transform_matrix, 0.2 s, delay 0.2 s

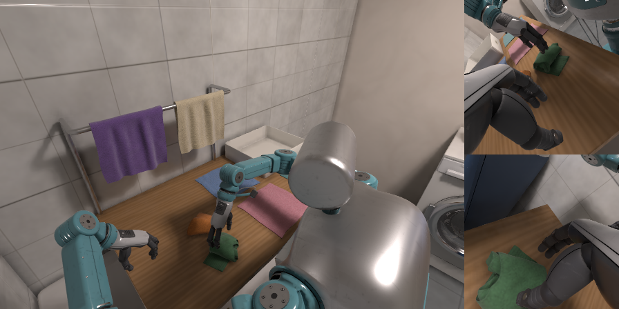R 423 69 97, 1 -4 -100, -19 98 -4, 69, tips 15 5 124, 21 89 126, 4 89 125. L 517 318 143, 0 1 -100, 18 98 0, 50, tips 15 -14 124, 21 -79 126, 4 -79 125. Base. Camera 30 456 762, 57 -64 -51, -75 -66 -1
right matrix: -0.981 -0.193 0.010 0.423 -0.193 0.981 -0.036 0.069 -0.003 -0.037 -0.999 0.097; gripper: 0.069; thumb: 0.015 0.005 0.124; index: 0.021 0.089 0.126; middle: 0.004 0.089 0.125
left matrix: -0.984 0.179 -0.003 0.517 0.179 0.984 0.005 0.318 0.004 0.005 -1.000 0.143; gripper: 0.050; thumb: 0.015 -0.014 0.124; index: 0.021 -0.079 0.126; middle: 0.004 -0.079 0.125
base: 0.000 0.000 0.000

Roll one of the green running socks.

right matrix: -0.984 -0.173 -0.031 0.432 -0.176 0.972 0.153 0.027 0.003 0.156 -0.988 0.103; gripper: 0.070; index: 0.021 0.090 0.126
left matrix: -0.984 0.179 -0.004 0.517 0.179 0.984 0.006 0.318 0.005 0.005 -1.000 0.143; index: 0.021 -0.080 0.125
